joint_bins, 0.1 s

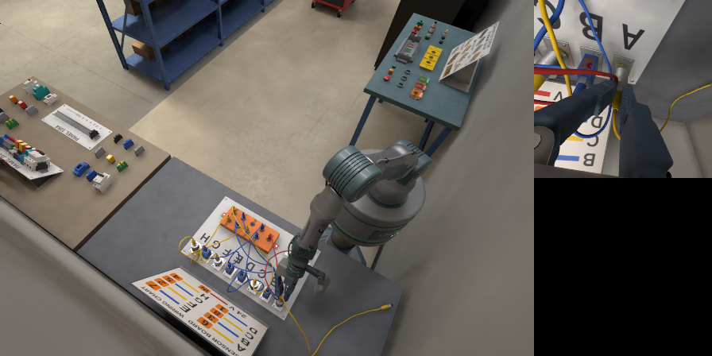R joints 68 52 123 -35 -27 15, 286 -470 79, 41 -32 -86, 72 69 9, 12. Torso joints 400. Base. Camera 493 -655 1254, -52 18 -84, 25 97 5

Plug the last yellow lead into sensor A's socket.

128 128 128 128 128 128 62 128 128 128 128
